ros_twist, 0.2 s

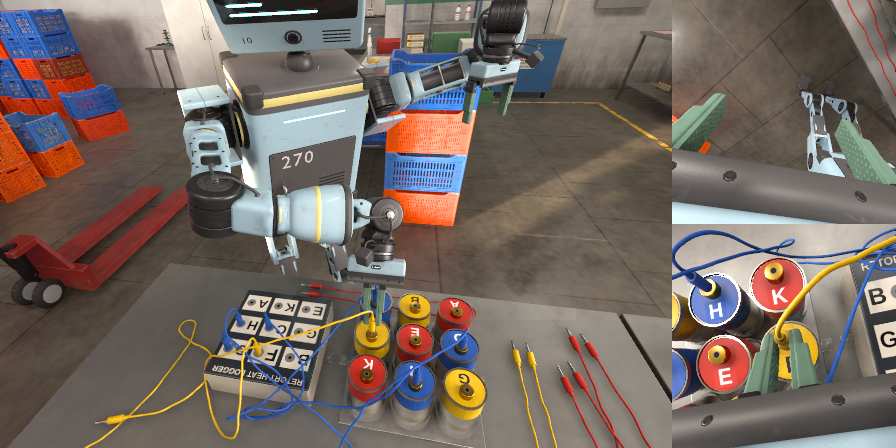R 548 -88 171, 44 -35 -83, -62 -79 0, 12. L 328 376 439, 1 0 -100, 0 -100 0, 110. Base. Camera 904 -326 710, -74 35 -58, 45 89 -4

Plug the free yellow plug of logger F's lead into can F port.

right_twist: {linear: {x: 0.000, y: 0.000, z: -0.024}, angular: {x: 0.00, y: 0.00, z: 0.00}}
right_gripper: {position: 0.000}
left_twist: {linear: {x: 0.000, y: 0.000, z: 0.000}, angular: {x: 0.00, y: 0.00, z: 0.00}}
left_gripper: {position: 0.110}
cmd_vel: {linear: {x: 0.000, y: 0.000}, angular: {z: 0.00}}
